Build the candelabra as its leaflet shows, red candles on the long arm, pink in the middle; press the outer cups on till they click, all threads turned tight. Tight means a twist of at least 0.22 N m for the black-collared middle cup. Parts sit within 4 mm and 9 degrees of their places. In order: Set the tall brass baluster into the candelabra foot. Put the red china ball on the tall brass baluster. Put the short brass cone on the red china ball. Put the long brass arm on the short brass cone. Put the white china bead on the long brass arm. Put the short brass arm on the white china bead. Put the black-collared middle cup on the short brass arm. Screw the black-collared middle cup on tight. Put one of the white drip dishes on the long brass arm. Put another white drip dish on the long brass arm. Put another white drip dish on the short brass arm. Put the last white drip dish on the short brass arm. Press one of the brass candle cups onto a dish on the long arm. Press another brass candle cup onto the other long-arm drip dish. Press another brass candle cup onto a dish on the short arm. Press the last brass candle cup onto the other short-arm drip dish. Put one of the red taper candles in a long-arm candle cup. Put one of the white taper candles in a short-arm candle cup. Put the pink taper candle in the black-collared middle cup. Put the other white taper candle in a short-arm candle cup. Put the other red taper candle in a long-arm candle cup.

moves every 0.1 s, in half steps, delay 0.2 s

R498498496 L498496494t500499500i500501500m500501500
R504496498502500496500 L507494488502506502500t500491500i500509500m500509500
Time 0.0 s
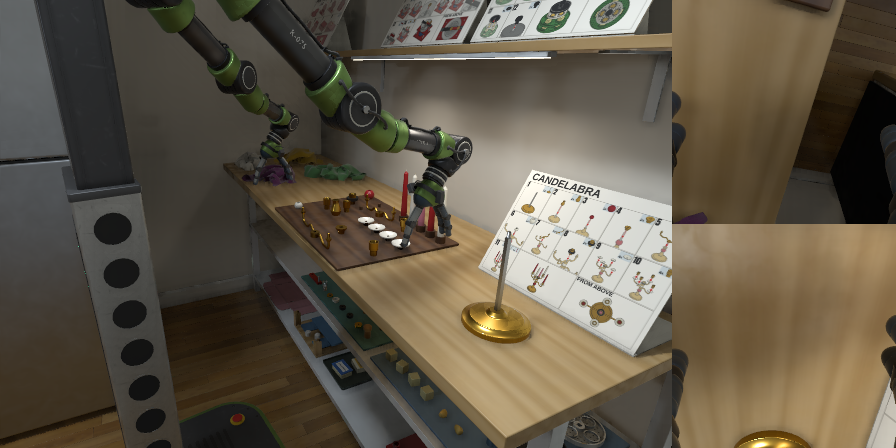C520 R561607510500600500585500553126t500425646i512574647m488574647e507521476 L441608662500600499415500447126t500575645i512426647m488426647e424510603

R512494499506502492500 L521494477506514504500t500488500i500512500m500512500
R520488499511504481500 L538494460510526503500t500489500i500511500m500511500
R526482497517506473500 L551492449512534505500t500489500i500511500m500511500
R522478493520506465500 L561490441514540505500t500489500i500511500m500511500
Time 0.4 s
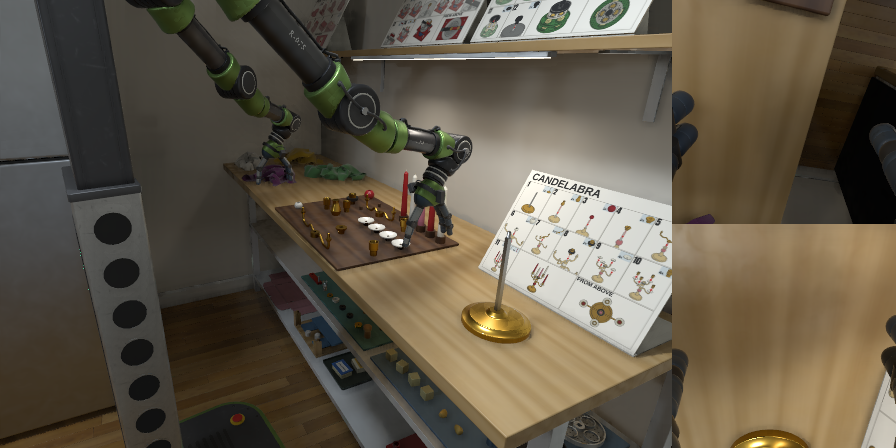C520 R564607511504600502585495553126t500425646i512574647m488574647e506523475 L444608660498600502412500453110t500564646i512437647m488437647e424518596

R513474487520506461500 L563490441516542505500t500489500i500511500m500511500
R501470482520506461500 L563492441518542505500t500489500i500511500m500511500
R489466477520506461500 L563494443518542503500t500489500i500511500m500511500
R476460471520506459500 L565494445518542503500t500489500i500511500m500511500
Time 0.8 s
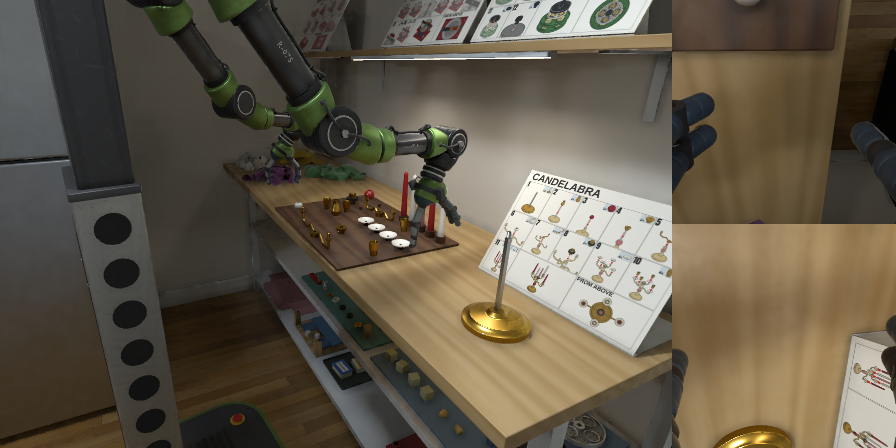C520 R567603510526596513583471548126t500425646i512574647m488574647e493535466 L454606651497599512403500475085t500552646i512450647m488450647e425530580

R464456466520504459500 L565494445516542501500t500489500i500511500m500511500
R454450458520504459500 L563494445516544501500t500497500i500502500m500502500
R446446455520504459500 L563494445518544499500t500488498i500509499m500509499
R439438449520504459500 L563494445518542497500t500498500i500502500m500502500
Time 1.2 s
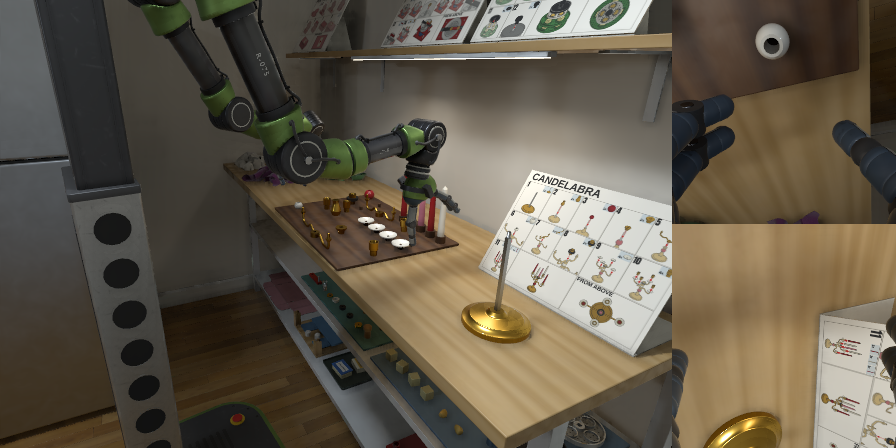C520 R563595505548585523575447541126t500425646i512574647m488574647e475544455 L466606642500598522400500500061t500540646i512461647m488461647e424536568

R435432445520504461500 L563494445518542497500t500489498i500509499m500509499
R433424443520504461500 L561494447518542495500t500501500i500501500m500501500
R431418442520504461500 L561496447516542495500
R433412441520504459500 L561496447516542493500t500504501
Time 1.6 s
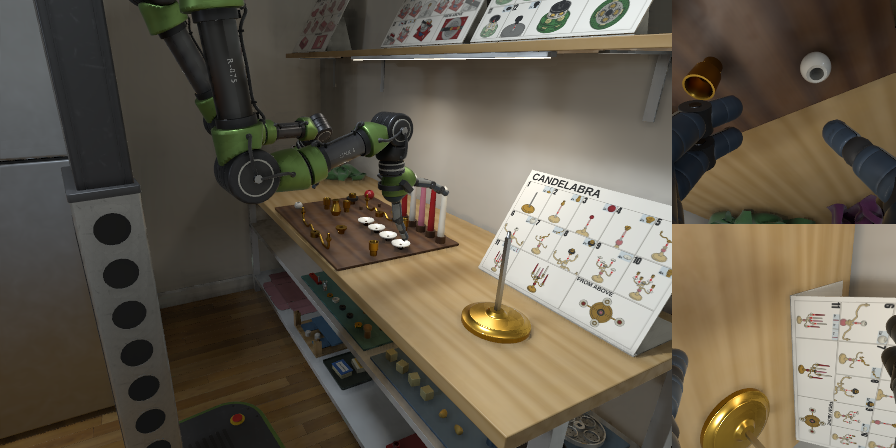C520 R553584496566568530561427532126t500425646i512574647m488574647e453548441 L477605633508595531403500525048t500532645i512467646m488467646e422540558

R435408441520504459500 L563496447516544493500
R443406443520502459500 L561494447516544491500
R449406443520502459500 L561494447515542489500
R459408444522504459500 L556494451513540489500
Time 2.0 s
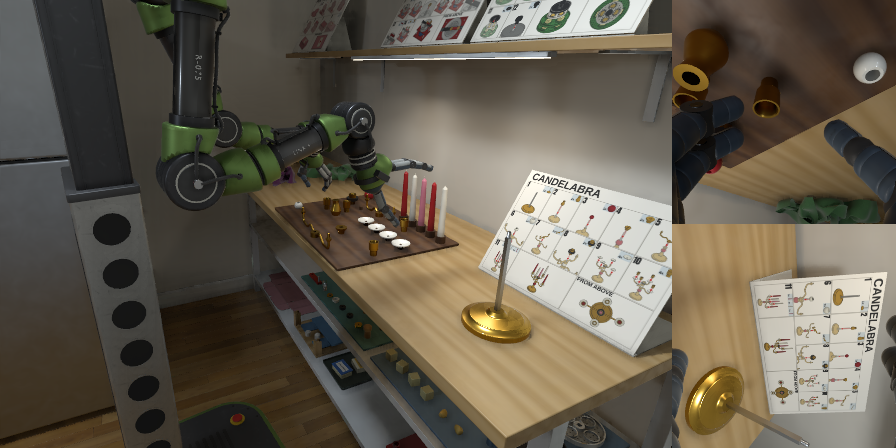C520 R542568487581547536542412521126t500425646i512574647m488574647e431545429 L488604624520591536413500549053t500536646i512466646m488466646e419543550

R467414448520504459500 L550496455512534491500
R478428455518506465500 L536496468508526494500
R488446465515504471500
R495466476509504480500
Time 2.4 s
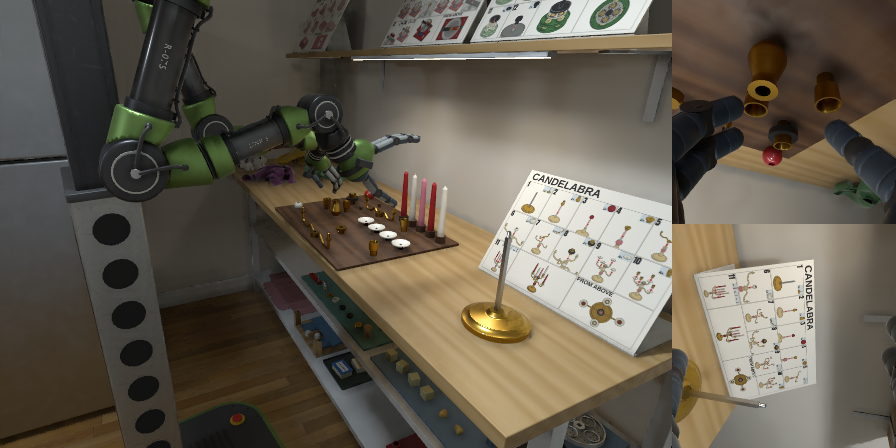C520 R536552478590523538521403509126t500425646i512574647m488574647e413538423 L498603617532587537425500566053t500536646i512466646m488466646e416544546

hold
hold
hold
hold
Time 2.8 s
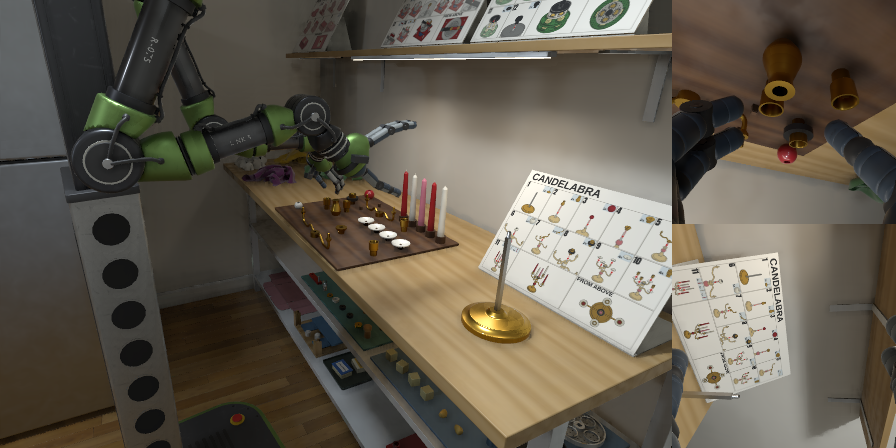C520 R536548475592514537513401505126t500425646i512574647m488574647e408536423 L499603616533587537426500568053t500536646i512466646m488466646e416545545

hold
hold
R496498498
R496498496 L498498498
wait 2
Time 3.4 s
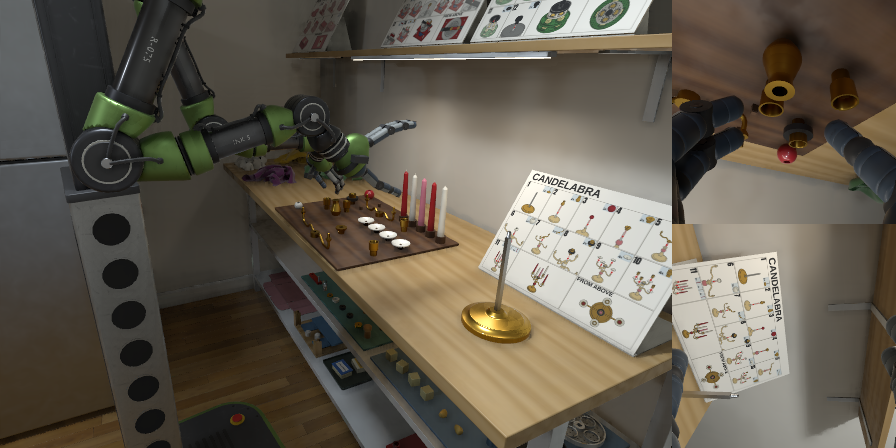C520 R536548475592514537513401505126t500425646i512574647m488574647e408535422 L498603616534587537426500568053t500536646i512466646m488466646e416545545

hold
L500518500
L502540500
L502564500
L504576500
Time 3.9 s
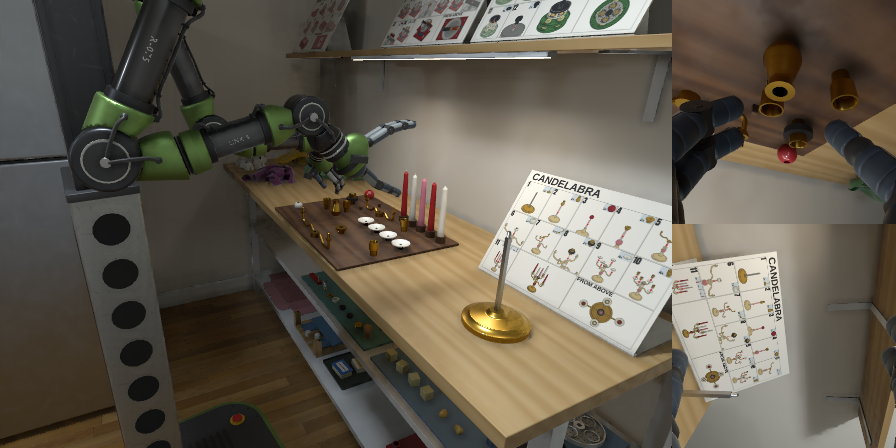C520 R536548474592514537513401505126t500425646i512574647m488574647e407535423 L499605616534587537426500568053t500536646i512466646m488466646e416544546

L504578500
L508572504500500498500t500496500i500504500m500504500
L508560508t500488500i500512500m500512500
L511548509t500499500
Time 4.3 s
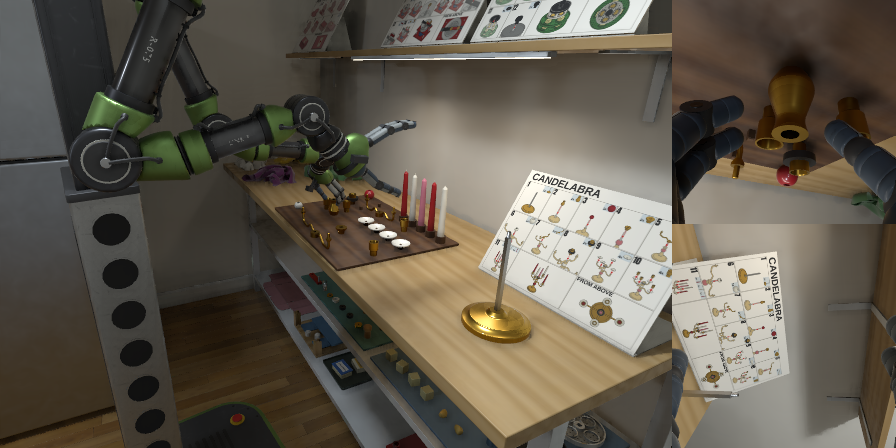C520 R536548475592514537513401505126t500425646i512574647m488574647e407535423 L500618616533587537426500568054t500536646i512466646m488466646e421543548

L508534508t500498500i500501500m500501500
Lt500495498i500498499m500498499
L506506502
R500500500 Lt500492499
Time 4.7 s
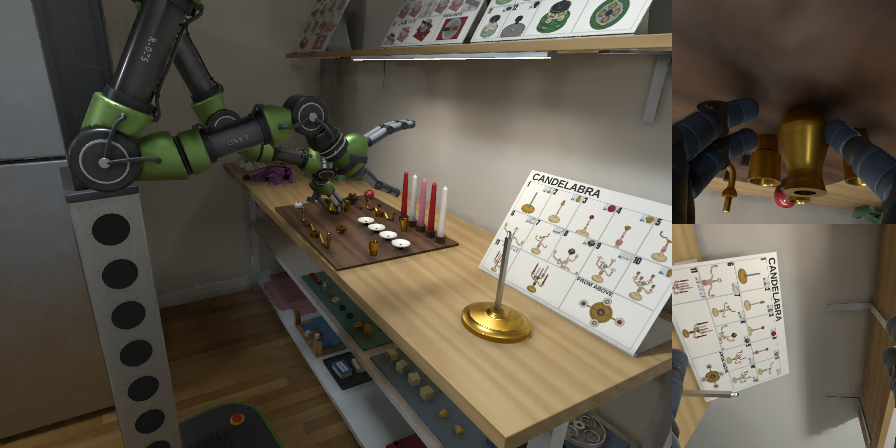C520 R535548474592514537513401505126t500425646i512574647m488574647e407535423 L500625618534587537426500567046t500537646i512474646m488474646e425541550

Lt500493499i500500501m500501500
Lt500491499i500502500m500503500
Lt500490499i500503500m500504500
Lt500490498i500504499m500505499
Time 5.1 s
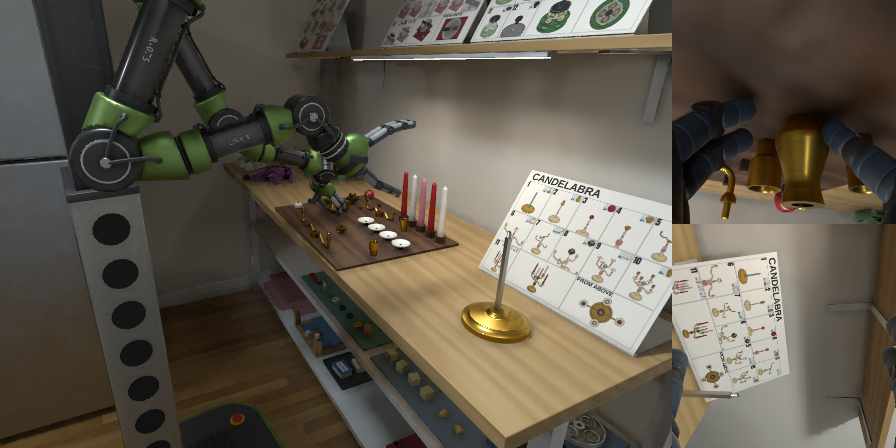C520 R536548475592514537513401505126t500425646i512574647m488574647e408535423 L501626618534587537426500567043t500533645i512474645m488472646e425541550

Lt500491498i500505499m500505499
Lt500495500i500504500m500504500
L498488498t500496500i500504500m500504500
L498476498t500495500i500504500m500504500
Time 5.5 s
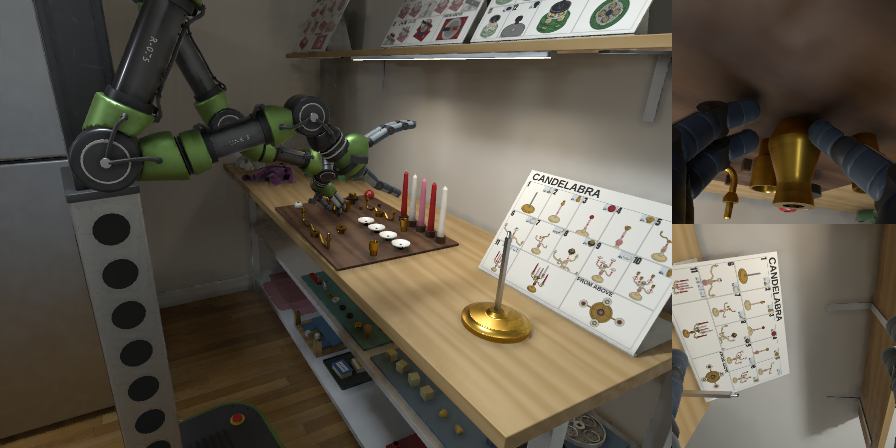C520 R536548475592514537513401505126t500425646i512574647m488574647e408535422 L502626618534587537426500568028t500523643i512478645m488478645e425541550

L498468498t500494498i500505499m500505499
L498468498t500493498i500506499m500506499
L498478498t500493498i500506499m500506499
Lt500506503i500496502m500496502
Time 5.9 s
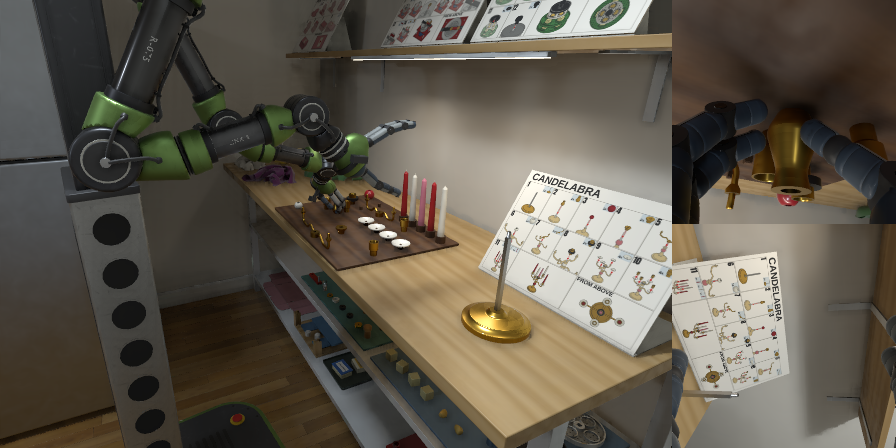C520 R536548475592514537513401505126t500425646i512574647m488574647e407535422 L501622618534587537426500568018t500517643i512482644m488482645e423542549

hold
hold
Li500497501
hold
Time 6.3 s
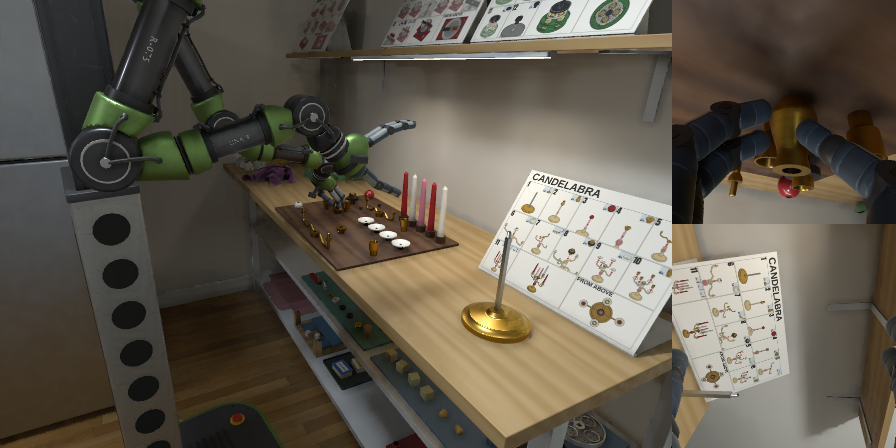C520 R536548475592514537513401505126t500425646i512574647m488574647e407535422 L502620618534587537426500568022t500520645i512481646m488481646e423542549

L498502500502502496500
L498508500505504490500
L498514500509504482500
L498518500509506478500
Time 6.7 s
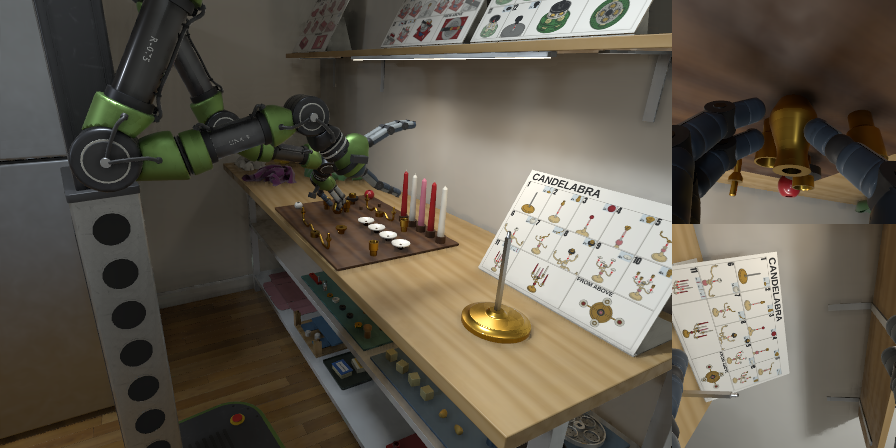C520 R536548475592514537513401505126t500425646i512574647m488574647e407535422 L502621618536585537427501568025t500522645i512479646m488480646e422542549

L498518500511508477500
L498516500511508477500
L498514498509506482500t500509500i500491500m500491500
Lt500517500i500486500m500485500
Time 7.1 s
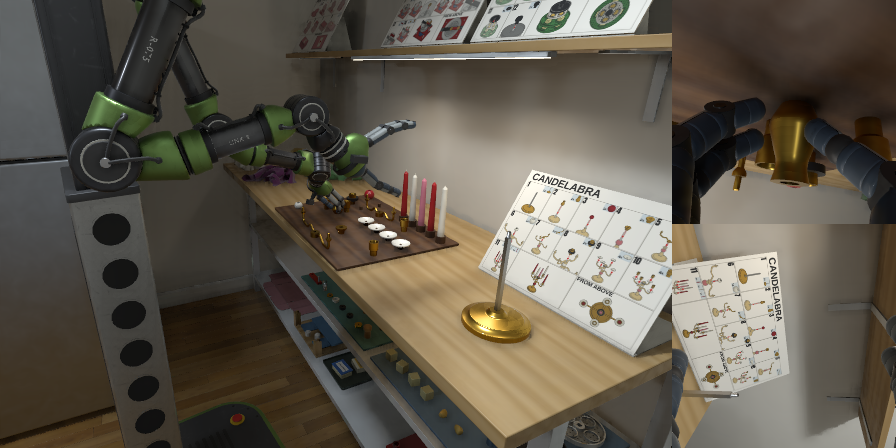C520 R536548475592514537513401505126t500425646i512574647m488574647e407535422 L502624618548578540430506571026t500523645i512479646m488480646e417544547

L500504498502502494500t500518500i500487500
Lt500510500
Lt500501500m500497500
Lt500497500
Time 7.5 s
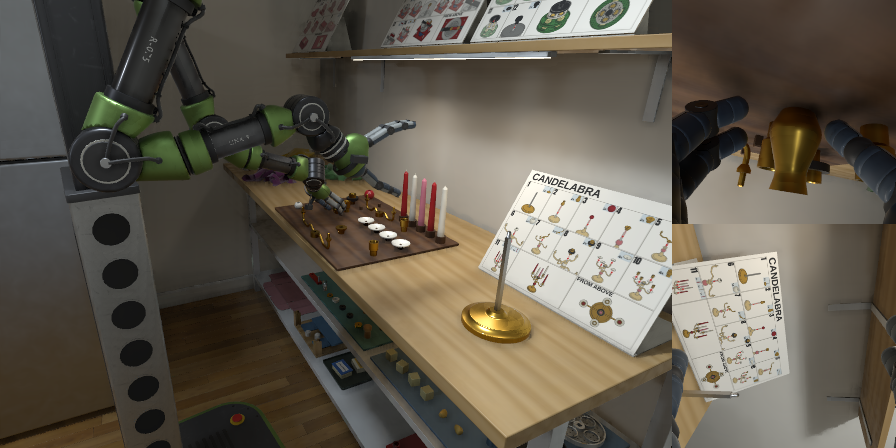C520 R536548475592514537513401505126t500425646i512574647m488574647e408535422 L502625618553574541432508573056t500539645i512466647m488466647e416545546

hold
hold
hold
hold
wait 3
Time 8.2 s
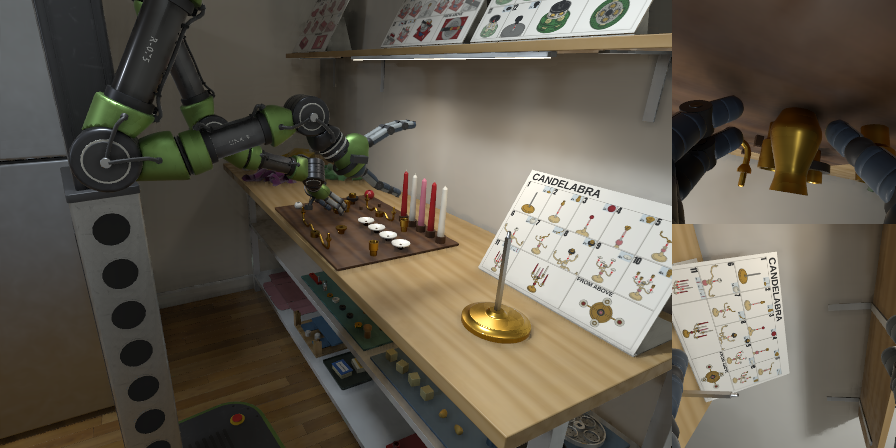C520 R536548475592514537513401505126t500425646i512574647m488574647e408535422 L502625618553574541432509573054t500537645i512465646m488465647e416545546

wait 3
L498486500
L498466500
L494448496498498506500
L487440489493494516500
L483446481489492527500
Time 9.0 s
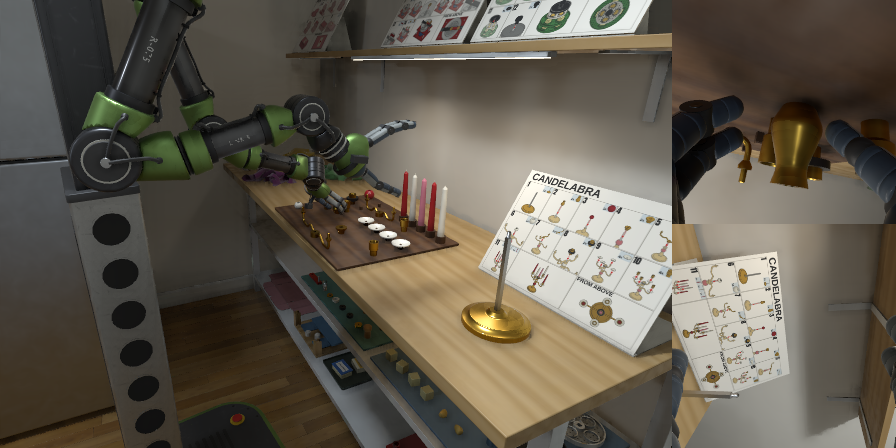C520 R536548475592514537513401505126t500425646i512574647m488574647e407535422 L502622618553574541432509573054t500537645i512465646m488465647e414545545

L481458477488490533500
L483472479487492529500
hold
L494494492496498508500
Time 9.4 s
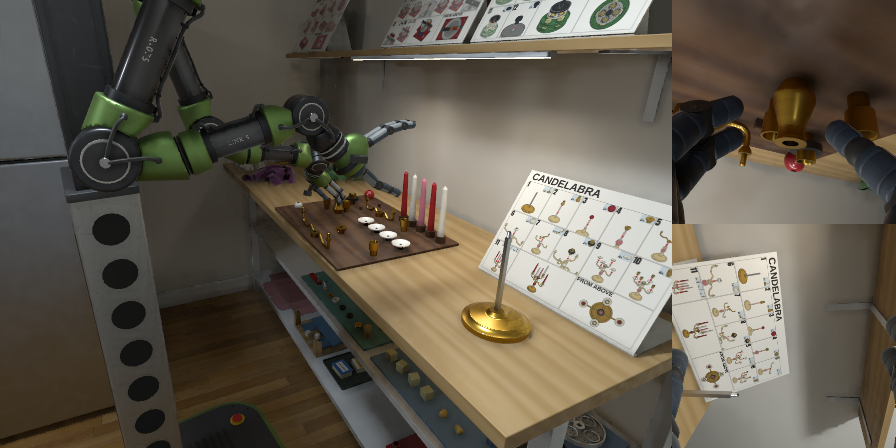C520 R536548475592514537513401505126t500425646i512574647m488574647e408535422 L499613615539583539428502569054t500537645i512465646m488465647e415545545

hold
L498498498
hold
L500498500500502500500
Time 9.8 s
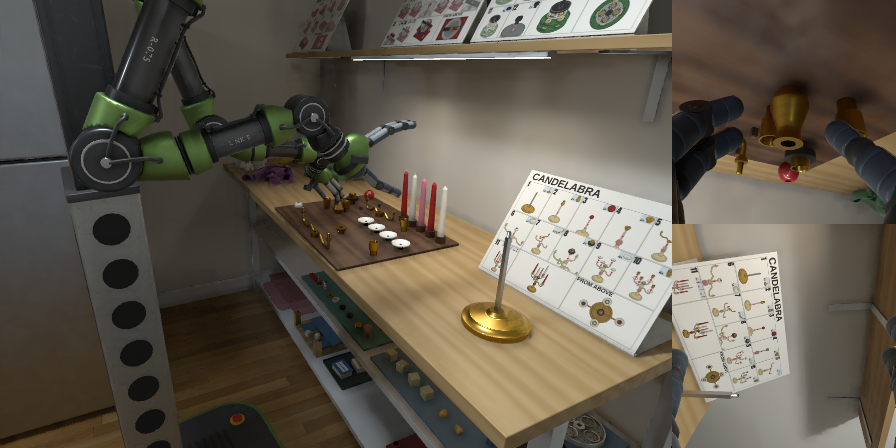C520 R536548475592514537513401505126t500425646i512574647m488574647e407535422 L498613614534586537427500568054t500537645i512465646m488465647e416545545

L498498506500514500500
L499498510500526500500
L497498514500538500500
L495498516500542500500
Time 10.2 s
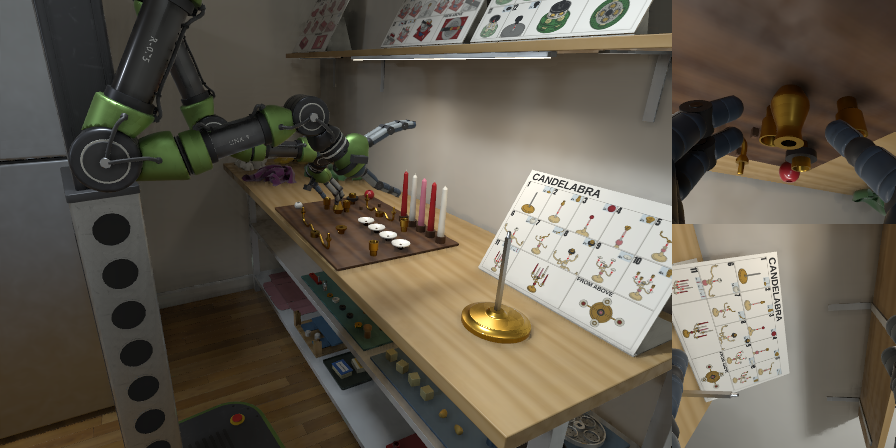C520 R536548475592514537513401505126t500425646i512574647m488574647e408535422 L498613615535587536429500571054t500537645i512465646m488465647e415545545

L495498516500544500500
L497498516500544498500
L499498516500544498500
L499498516500544498500
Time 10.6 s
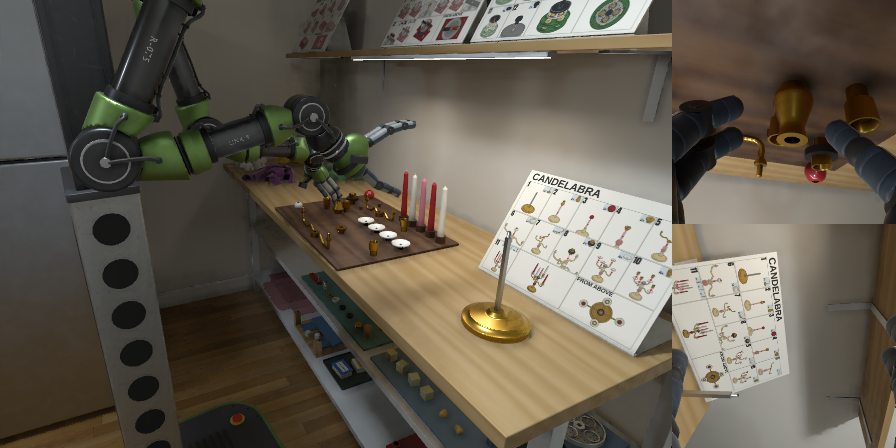C520 R536548475592514537513401505126t500425646i512574647m488574647e407535422 L498612617542587526449500586054t500537645i512465646m488465647e410546545

L499498516502546500500
L497498516502546500500
L497498516502544500500
L499498518500544498500
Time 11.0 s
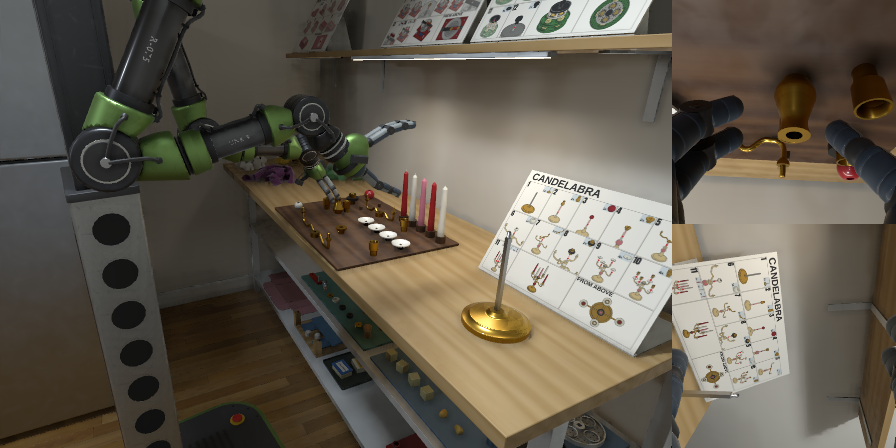C520 R536548475592514537513401505126t500425646i512574647m488574647e408535423 L498613620548587513474500596054t500537645i512465646m488465647e408546546

L499498518500544498500
L499496518500544500500
L499496516502544500500
L499498516502540500500
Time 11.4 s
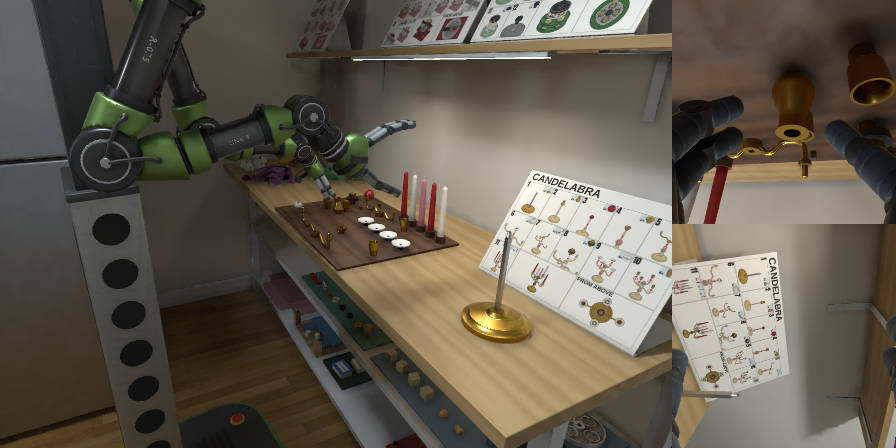C520 R536548475592514537513401505126t500425646i512574647m488574647e408535423 L498613623550587500500501600054t500537645i512465646m488465647e408546549

L499498512502528500500
hold
hold
hold
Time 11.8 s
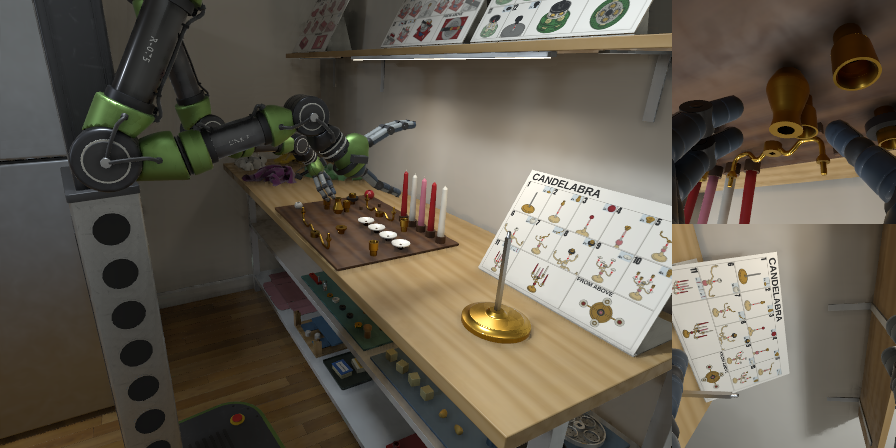C520 R536548475592514537513401505126t500425646i512574647m488574647e407535422 L499613625549587490521500598054t500537645i512465646m488465647e410545552

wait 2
L498498498
L500508498
L506524498498500498500
L512542497
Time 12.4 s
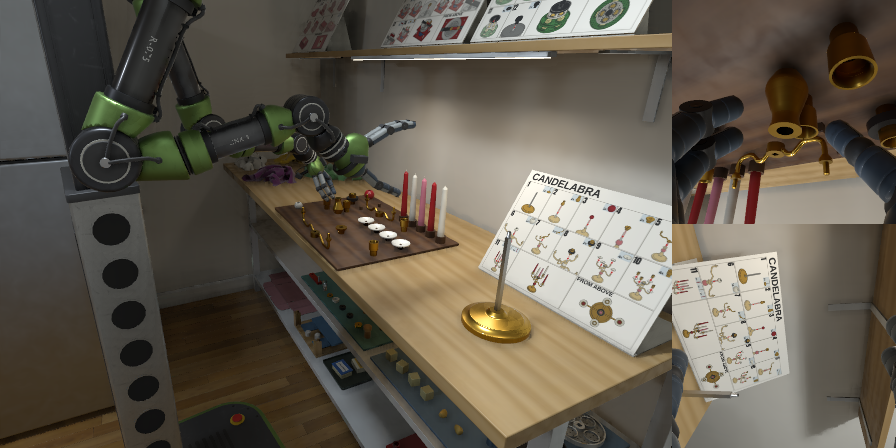C520 R536548475592514537513401505126t500425646i512574647m488574647e408535422 L498613625548587490522500598054t500537645i512465646m488465647e410545552

L516554499
L518556497t500492500i500508500m500508500
L518550495t500488500i500512500m500512500
L516536495t500488500i500512500m500512500
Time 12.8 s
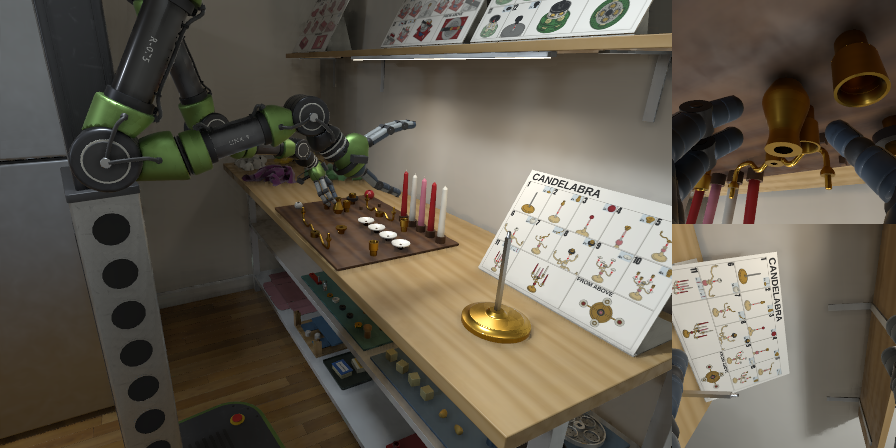C520 R536548475592514537513401505126t500425646i512574647m488574647e408535422 L501620625549586489522501598054t500536645i512465646m488465647e413543556

Lt500497500i500502500m500503500
Lt500493498i500505499m500505499
Lt500492497m500506498
Lt500490497i500506499m500508498
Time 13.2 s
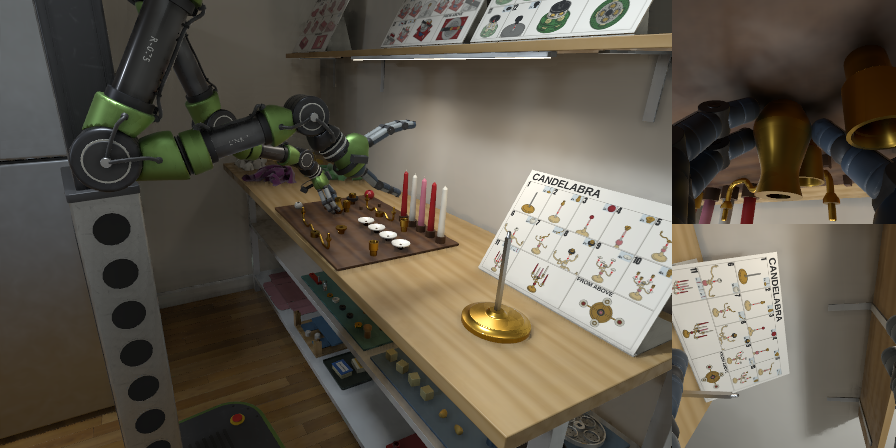C520 R536548475592514537513401505126t500425646i512574647m488574647e407535422 L503626625549586489521501598034t500527646i512476646m488475647e416542558

Lt500490498i500506499m500509498
Lt500490498i500507499m500510498
Lt500489497i500507498m500510497
Li500508498m500511497
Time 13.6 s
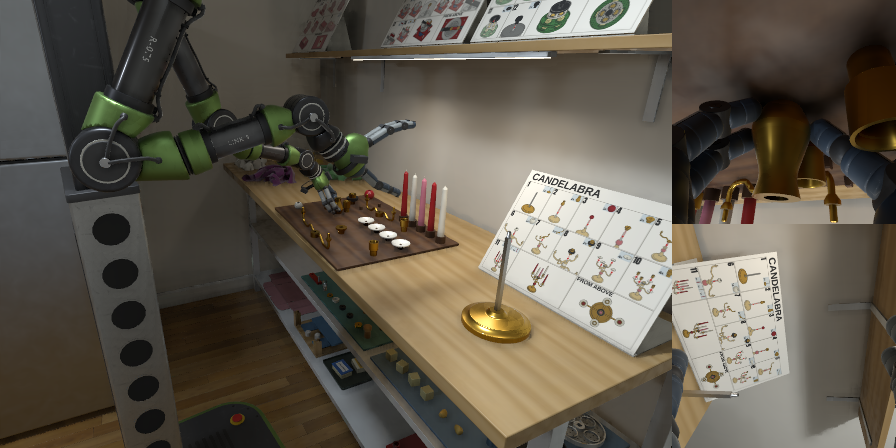C520 R536548475592514537513401505126t500425646i512574647m488574647e408535422 L503626624549586489521501598031t500525645i512477646m488475646e416542558

Lt500488496i500509498m500512497
L498494498
L498484498t500486495i500510497m500513496
L498474498m500514496
L500464500t500485495i500511497
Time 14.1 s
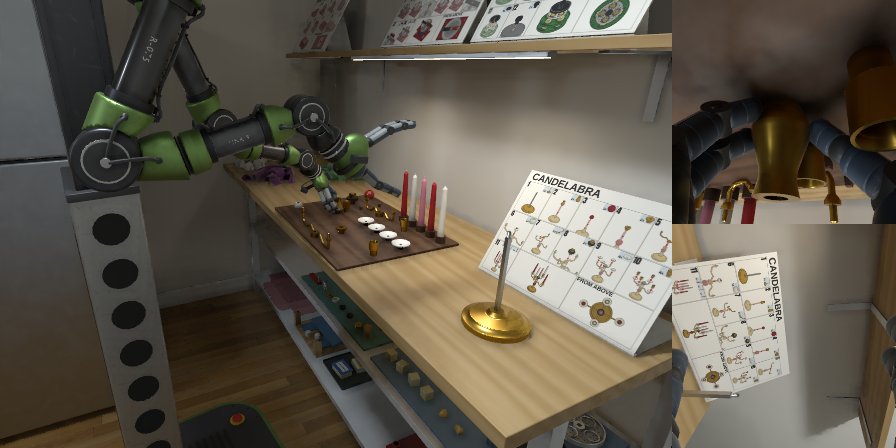C520 R536548475592514537513401505126t500425646i512574647m488574647e408535422 L503625624549586488522501598030t500524645i512478646m488475647e416542557

L498468498t500484495i500512497m500515496
L498478498i500512496m500516495
Lt500483494i500513496
hold
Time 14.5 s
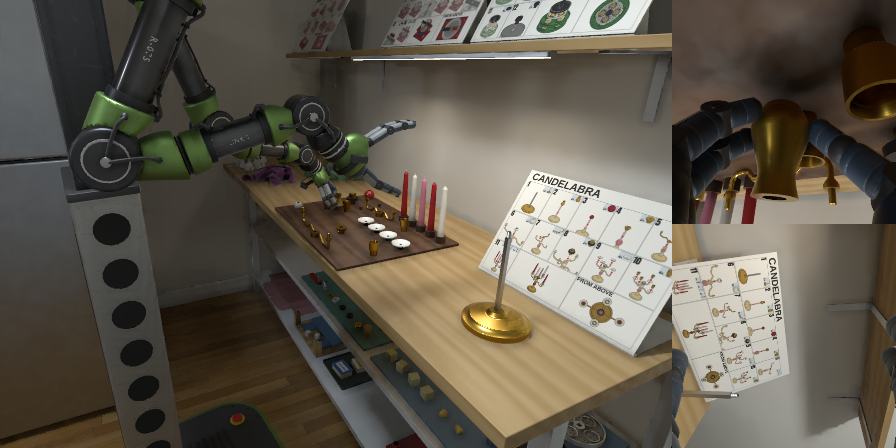C520 R536548475592514537513401505126t500425646i512574647m488574647e407535422 L503621624549586489522500598030t500524645i512478646m488476647e414543556

L500496500i500512496
Lt500484494
Lt500484495
hold
L498486498
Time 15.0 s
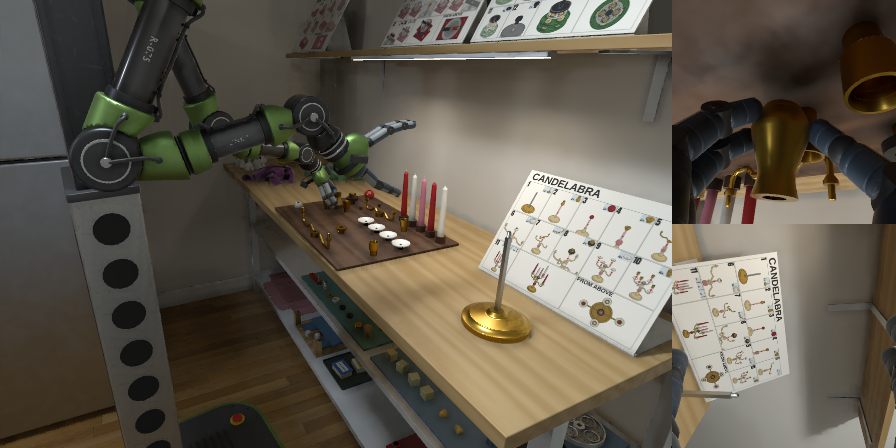C520 R536548475592514537513401505126t500425646i512574647m488574647e407535422 L503621625549586489522501598030t500524644i512478646m488476647e414543556

L498472498
L500448498
L504422498
L510400495
L516384493498498498500
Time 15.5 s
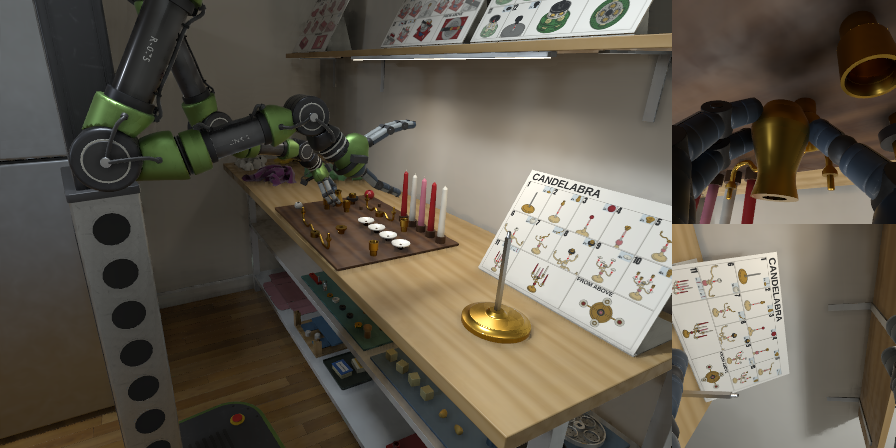C520 R536548475592514537513401505126t500425646i512574647m488574647e407535422 L503615625549586489521500598030t500524645i512478646m488476647e413544554

L524380491498496498500
L530378490498492498500
L535380488498492498500
L537380488498492498500
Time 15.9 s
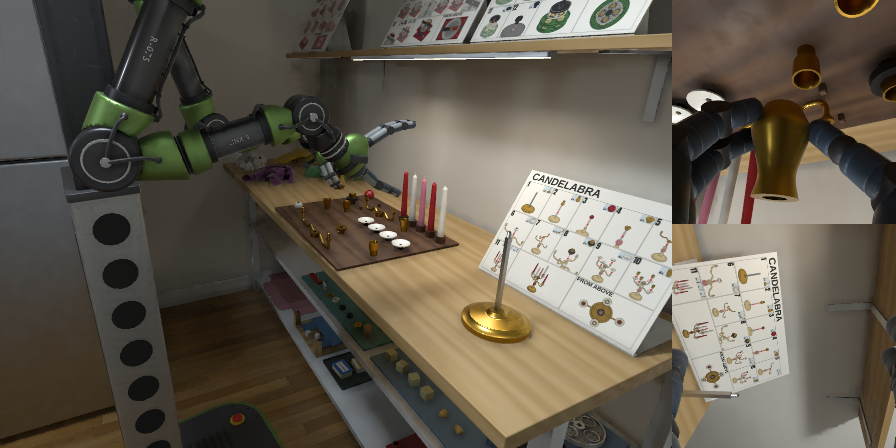C520 R536548475592514537513401505126t500425646i512574647m488574647e407535422 L506597624550586489520501598030t500524645i512478646m488476647e413544553

L537382488498492498500
L535386488498492498500
L530400490498494498500
L524418491498496498500
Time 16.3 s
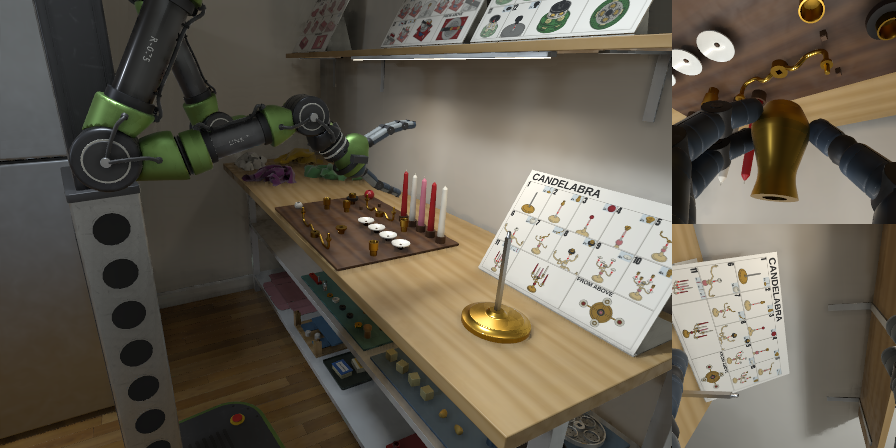C520 R536548475592514537513401505126t500425646i512574647m488574647e407535422 L513577622551585491515502599030t500524645i512478646m488476647e417543555

L516444493
L508468496
hold
hold
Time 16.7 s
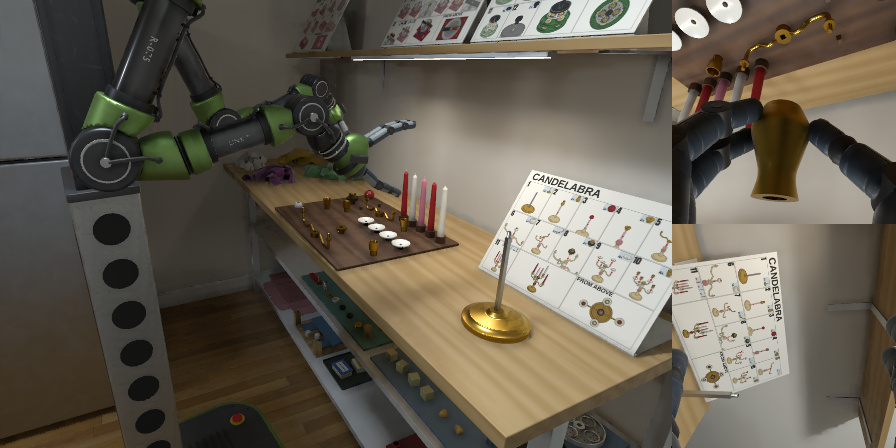C520 R536548475592514537513401505126t500425646i512574647m488574647e407535422 L517564621552585492512502599030t500524645i512478646m488476647e421541556

hold
hold
B500501496
L498496498500498500500 B500502488
B501502478
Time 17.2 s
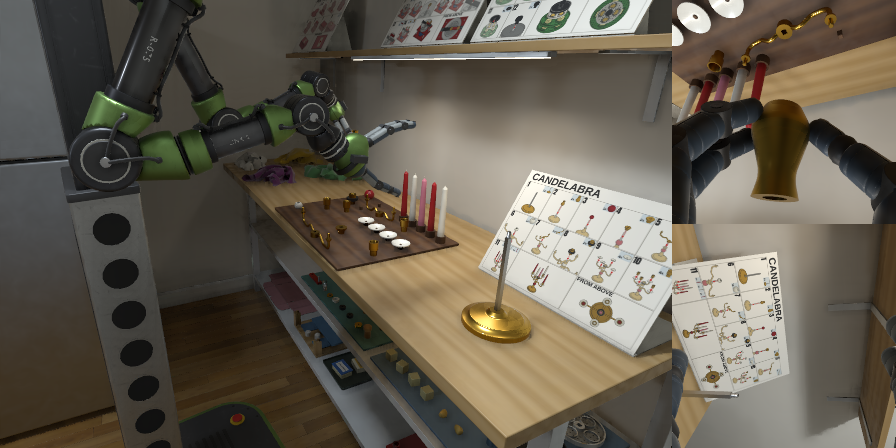C520 R536548474592514537513401505126t500425646i512574647m488574647e407535423 L518563620552585491513503599030t500524645i512478646m488476647e421541557

B502503470
B502505462
B502506454
B502506447
